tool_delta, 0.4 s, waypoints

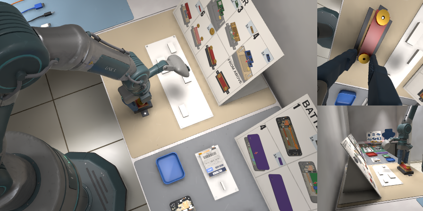R -64 979 370, 9 99 5, 86 -11 49, 35. Camera 1033, -2 94 34, 100 2 0

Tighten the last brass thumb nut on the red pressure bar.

R512496499500511402500
